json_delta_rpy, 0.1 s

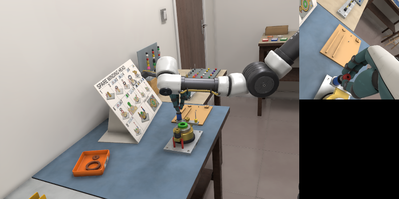R 501 -393 128, 0 0 -100, -44 -90 0, 6, tips 14 35 123, 23 57 125, 5 56 125, -10 43 56, -22 42 51. Base. Camera 550 590 567, 6 -93 -37, -99 -1 -13

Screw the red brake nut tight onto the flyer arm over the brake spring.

{"arm": {"position": {"x": -0.4, "y": -0.1, "z": 0.1}, "grip": 0.00}}
